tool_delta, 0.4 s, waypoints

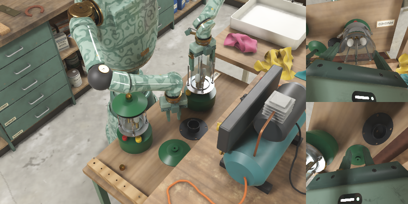R 21 1082 946, 0 100 0, 99 0 17, 33. L 160 967 1163, 0 100 -1, 86 0 51, 100. Base. Camera 1209, -5 72 69, 100 6 0

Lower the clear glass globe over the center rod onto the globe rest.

R500500500 L500500509500500500494 B500500500
